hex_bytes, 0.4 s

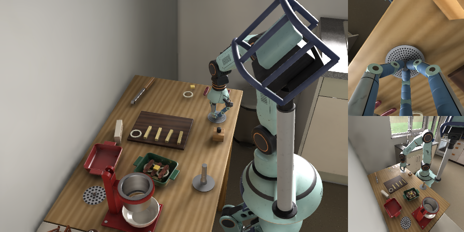R 181 1101 1313, 0 100 -1, -100 0 2, 7, tips 0 -13 146, 8 5 146, -10 6 146. Base. Camera 1122, -1 64 76, 100 1 0

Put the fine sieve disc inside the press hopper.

802800790800800800FFF800800800800800800800800800800800800
